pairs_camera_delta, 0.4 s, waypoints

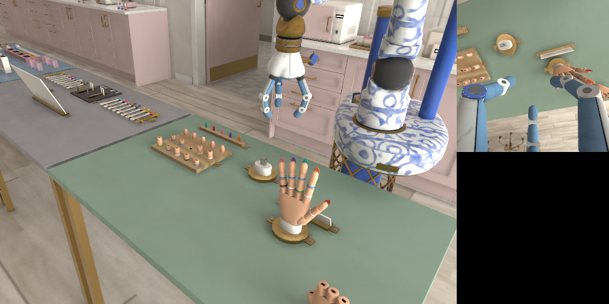R 135 -111 865, -2 86 51, 6 51 -86, 66, tips 0 -41 146, 35 20 146, -35 21 147. Base. Camera 622, 2 -87 -49

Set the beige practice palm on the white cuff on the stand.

position x=+15 y=+58 z=-65 rotation rx=+0.2 ry=-23.1 rz=-13.1 grip=+1 thumb thumb_x=+0 thumb_y=+0 thumb_z=+0 index index_x=+1 index_y=+0 index_z=+0 middle middle_x=-1 middle_y=+0 middle_z=+0 | base forward=+0 left=+0 turn_left=+0.0
